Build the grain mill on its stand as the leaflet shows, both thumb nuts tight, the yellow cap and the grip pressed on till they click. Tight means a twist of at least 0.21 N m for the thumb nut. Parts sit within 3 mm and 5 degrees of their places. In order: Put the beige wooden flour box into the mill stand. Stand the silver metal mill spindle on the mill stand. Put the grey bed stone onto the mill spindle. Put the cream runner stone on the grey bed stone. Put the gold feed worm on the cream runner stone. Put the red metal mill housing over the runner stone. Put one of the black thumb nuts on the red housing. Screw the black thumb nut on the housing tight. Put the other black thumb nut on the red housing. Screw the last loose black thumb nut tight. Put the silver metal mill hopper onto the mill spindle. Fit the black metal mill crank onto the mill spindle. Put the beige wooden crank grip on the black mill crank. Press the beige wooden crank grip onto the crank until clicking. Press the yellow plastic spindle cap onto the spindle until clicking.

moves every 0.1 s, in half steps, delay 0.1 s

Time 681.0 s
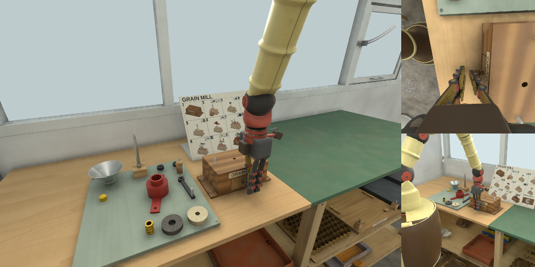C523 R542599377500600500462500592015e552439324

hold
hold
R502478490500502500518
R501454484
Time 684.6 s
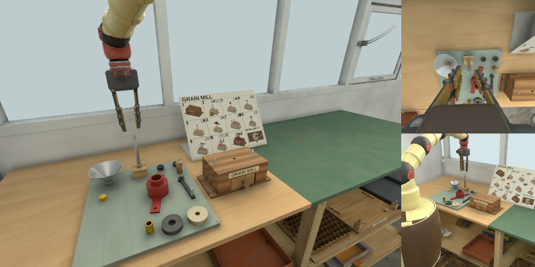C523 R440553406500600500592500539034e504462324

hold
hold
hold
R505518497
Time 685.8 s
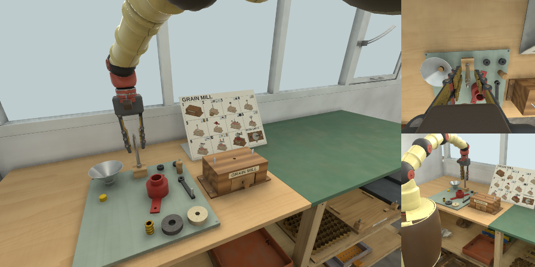C523 R441575406500600500593500538034e503472327

R502504498502500500466
hold
hold
hold
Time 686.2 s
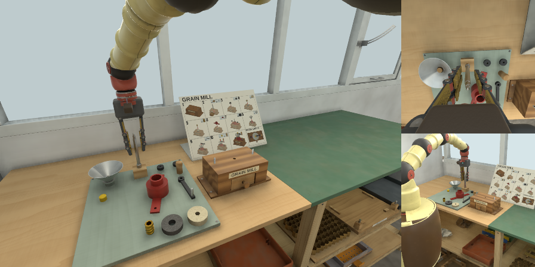C523 R441576406500600500593500538028e503472327

hold
hold
hold
hold
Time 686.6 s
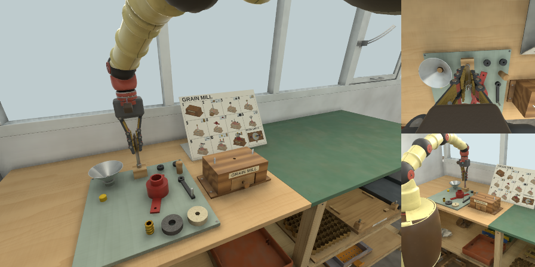C523 R441576406500600500593500538010e503472327

hold
hold
R503474496
R503446496
R507410497
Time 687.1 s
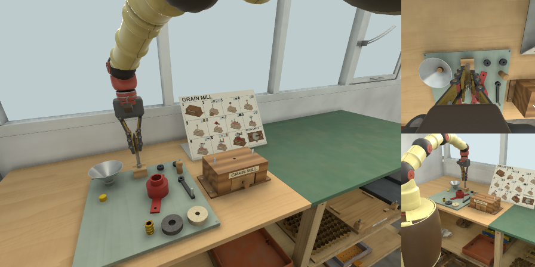C523 R441576406500600500593500538010e503471327

R517390497
R550390496
R583402493
R616428491
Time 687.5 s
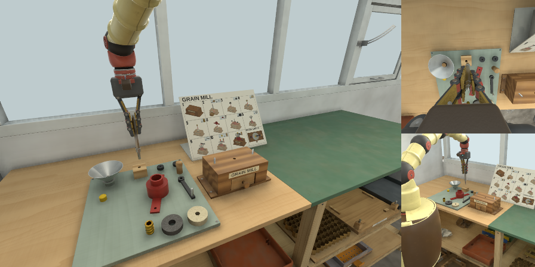C523 R447554406500600501593500538010e510453322

R628444492498500500500
R637464491
R634474493
R637484491
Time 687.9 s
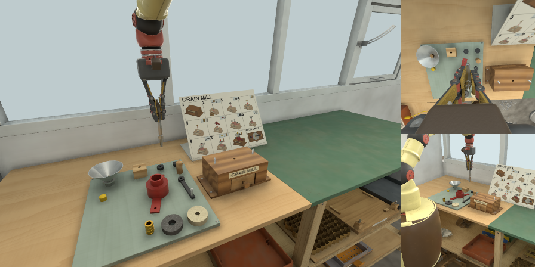C523 R469545405499600501593500538010e522440319

R637488490498498498500
R637494488
R637500488
R637510490
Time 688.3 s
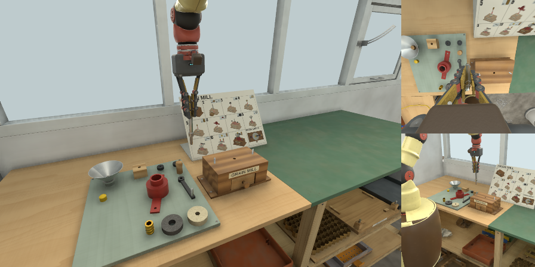C523 R496543404499600500592500539010e536429316

R631516490
R612524491
R588526490
R557530491
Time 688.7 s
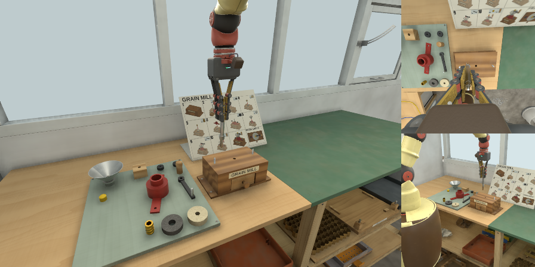C523 R525548402500600500592500539010e550425315

R531526496500500500500
R513522497
R505514497
hold
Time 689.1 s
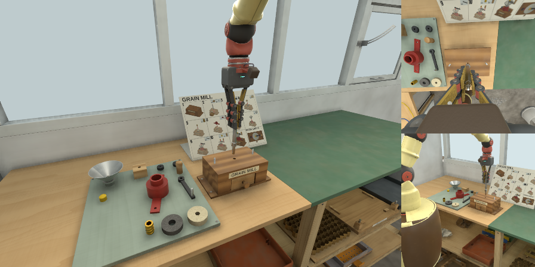C523 R531554402500600500592500538010e551427317

hold
hold
hold
hold
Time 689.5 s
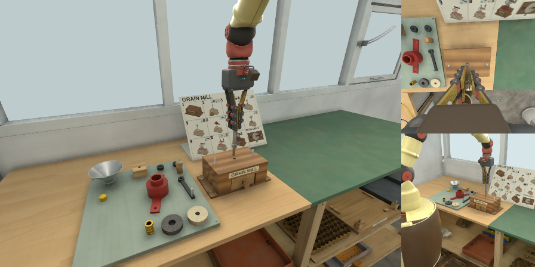C523 R531554402500600500592500538010e551427316

hold
hold
R497494495
hold
hold
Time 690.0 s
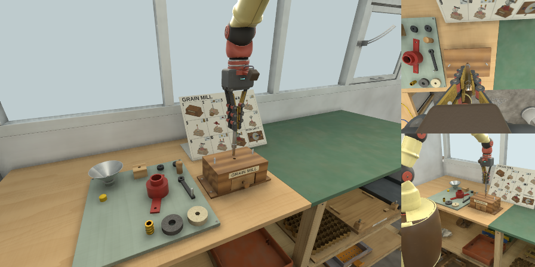C523 R531554402500600500592500538010e551427316

hold
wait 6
R501500494
R504502493
R504506491
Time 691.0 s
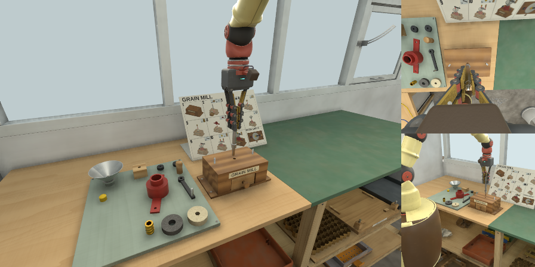C523 R531555402500600500592500538010e551427316

R504504493
R502506492
R501506496
R501508496
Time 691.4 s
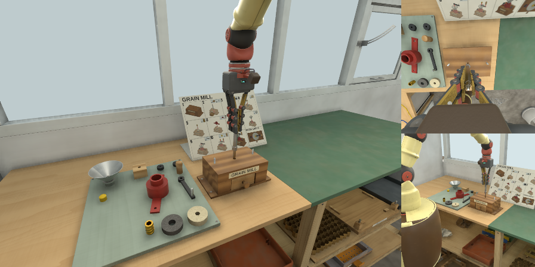C523 R532557401500600500592500538010e551427317

R500506498
R498508498
R499508496
R501508496
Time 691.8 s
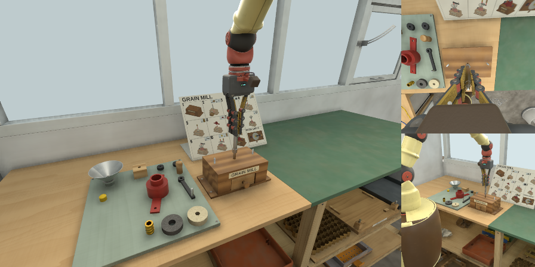C523 R532559401500600500592500538010e551429318

R501506496
R501506496
R501506496
R500508498
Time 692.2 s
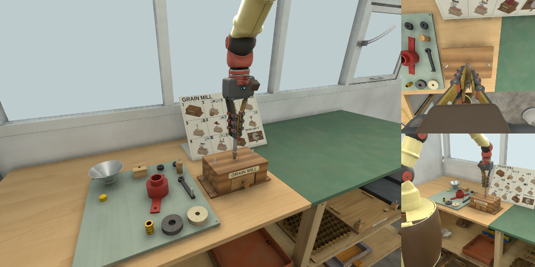C523 R532562401500600500592500538010e551430319

R498508498
R498506498
R499506496
R501504496
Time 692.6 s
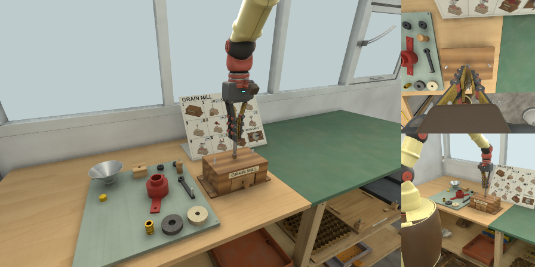C523 R532564401500600500592500538010e551431320

R501504496
hold
hold
R501498496500500500516
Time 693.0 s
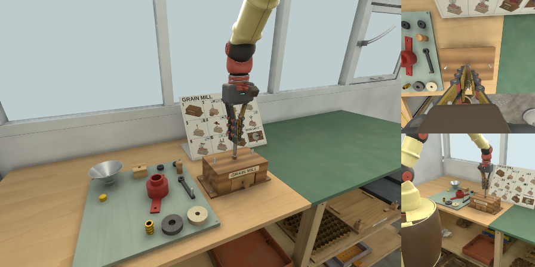C523 R532565401500600500592500538010e551431320

hold
hold
hold
hold
hold
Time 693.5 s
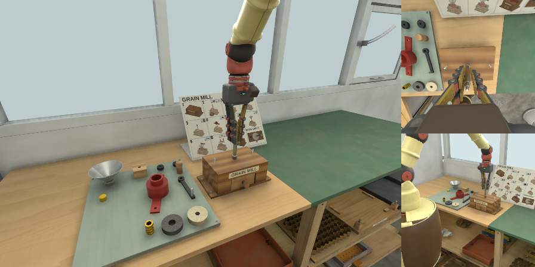C523 R532566401500600500592500538025e551431320

hold
hold
R498474498
R498450498500500500540
R500418498502500500540
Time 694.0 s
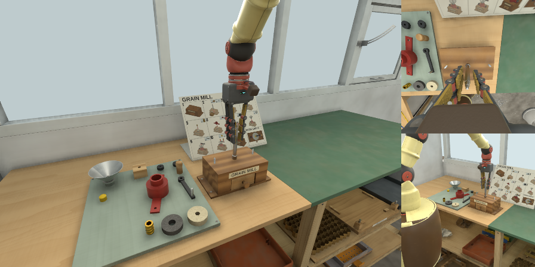C523 R532561401500600500592500538026e551429318

R499402494500500500540
R486396481500496500540
R467408464500492500540
R441446439500488498540
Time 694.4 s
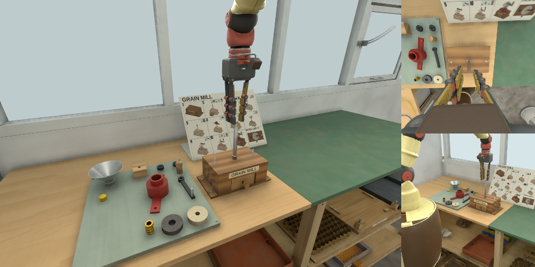C523 R529543398499600501591500541034e551420309

R425488419498482498540
R417522407498476500536
R420536412498474502500
R424546413498472502500
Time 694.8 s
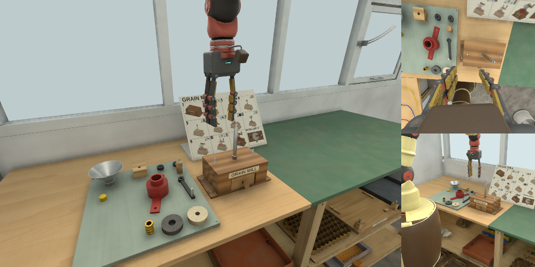C523 R515543383500600501585499552064e547416302

R426552415500472502500
R427556418500470502500
R429562420500470502500
R432570423498470500500
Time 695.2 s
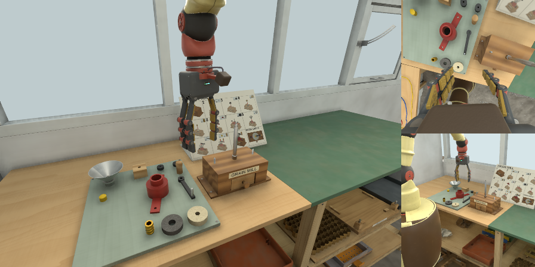C523 R500555367500600500573500568078e539416297

R435578427500470500500
R440584433500472502500
R447588440499474504500
R457588450500478502500
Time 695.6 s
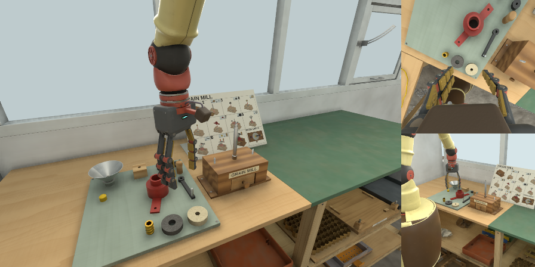C523 R486574351501600500556499583078e526424297

R469582463500482502500
R481570476500486502500
R491556486500490502500
R497542493500494502500
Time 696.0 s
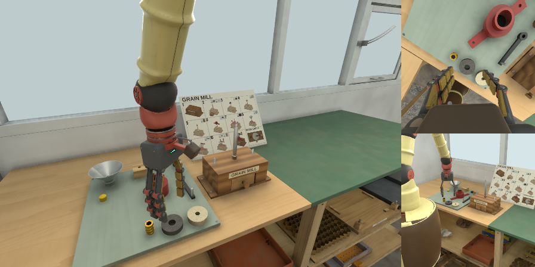C523 R480589345501600500547500588078e518433301

R501528496
R500516500
R502508498
hold
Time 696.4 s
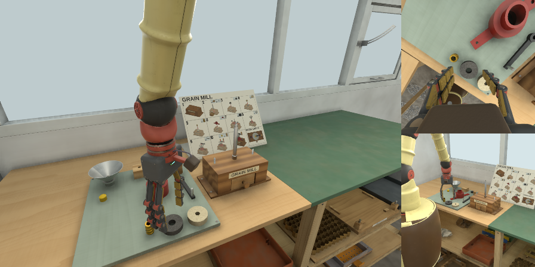C523 R480594345500600500546500589078e517435302

hold
R502496500
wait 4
R506498501
hold
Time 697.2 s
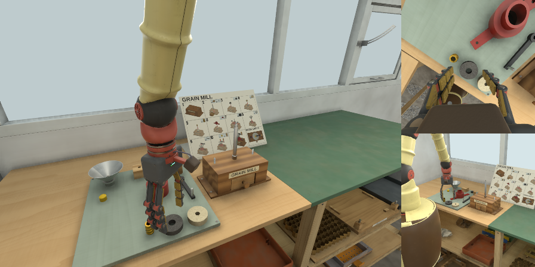C523 R480594345500600500546500589078e517436302

hold
hold
R504512501
R508528502
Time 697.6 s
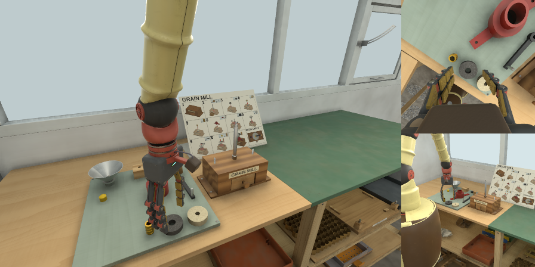C523 R481595345500600500546500589078e517436303

R508530500
R504520501
R502508500
R502502498502498500460
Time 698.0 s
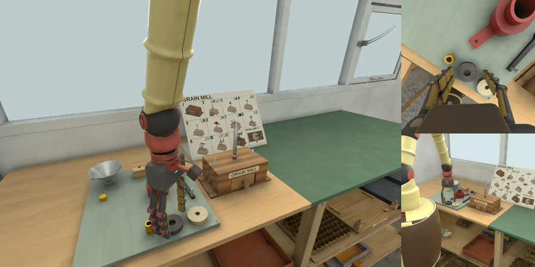C523 R481600346500600500546500589078e515440305

R502498498502498502460
R502498498500500502460
hold
hold
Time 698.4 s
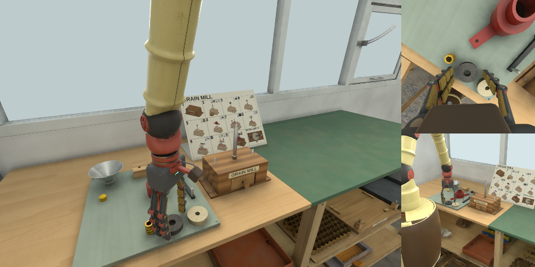C523 R481600345500600500546500589077e516440305

R500496500500500500460
R500496498500500500460
R502496498500500500460
R502498498500500500490
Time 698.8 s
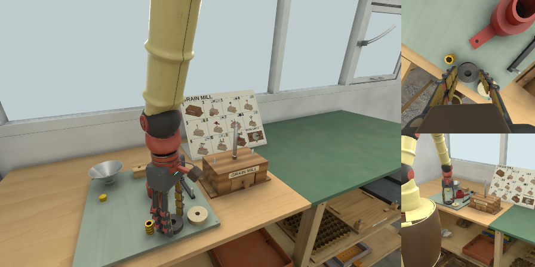C523 R481600345500600500546500589056e515440305

R502498500500500500490
R502498500500500500490
hold
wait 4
R502474498
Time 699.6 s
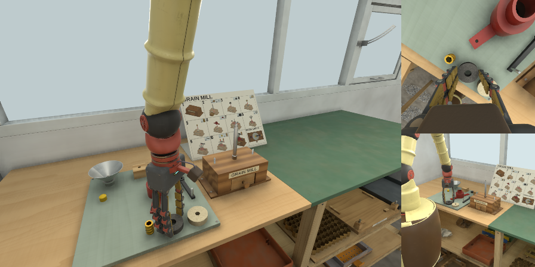C523 R481600345500600500546500589056e515440305

R504448501
R505412505502504500500
R511392506500510500500
R517376516500516500500
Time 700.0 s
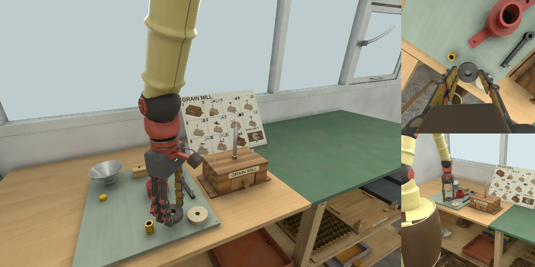C523 R482589346499600501548500588056e519434302

R529372526498520498500
R539374541498524498500
R548380553498528500500
R559390561498530500500
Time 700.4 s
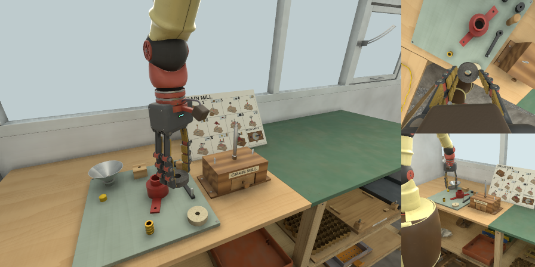C523 R489561353499600500562500579056e532418293

R565398569500530498500
R572408574500530498500
R577416581500530498500
R582428586500530498500
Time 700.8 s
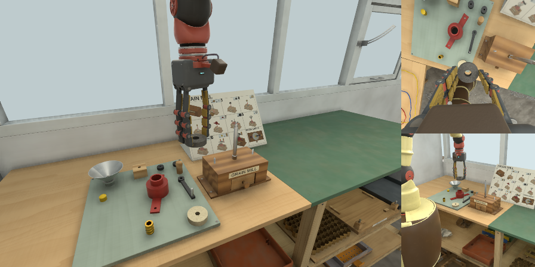C523 R500545366499600500575501566056e540413292

R585440591500530498500
R589454594500528498500
R591466594500526498500
R584486587502522498500
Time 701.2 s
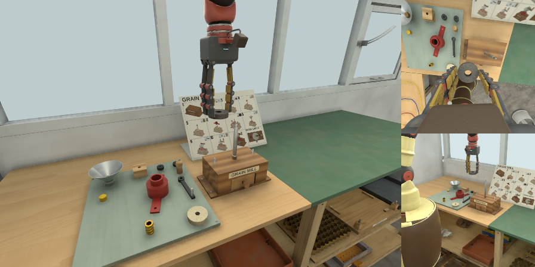C523 R517534385500600499587501550056e547413297

R572502574502518498500
R553522552502512498500
R534532534502508498500
R517534516
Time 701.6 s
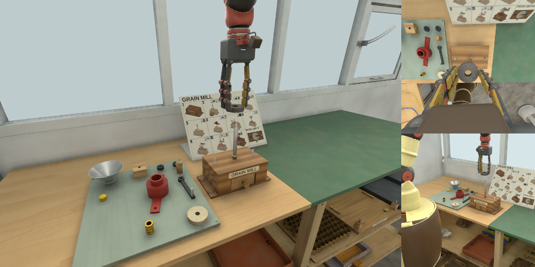C523 R531537400500600499592500539056e552420309

R505528503502502500500
R501518496
R501508496
hold
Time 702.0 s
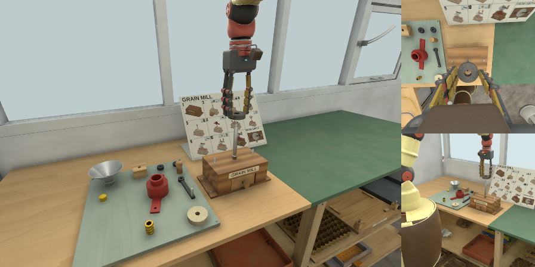C523 R532542401500600500592500538056e553421311

Re492500517
hold
hold
R499498496
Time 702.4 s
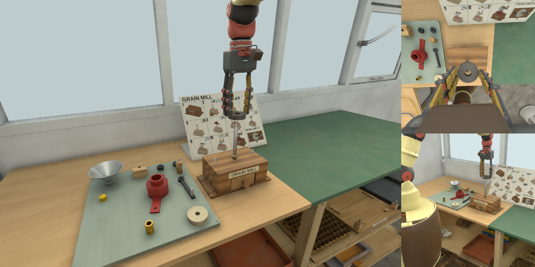C523 R532542401500600500592500539056e553421311

R499502496
R499514494
R499532494
R499548494
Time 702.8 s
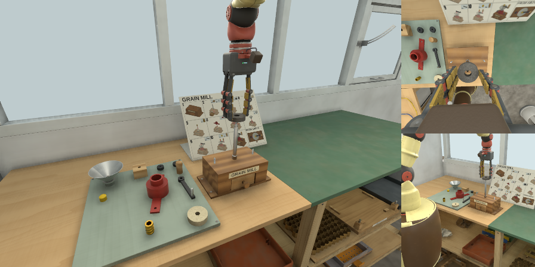C523 R532545401500600500592500539056e552422312

R499566496
R500580498
R501588496
R501584496
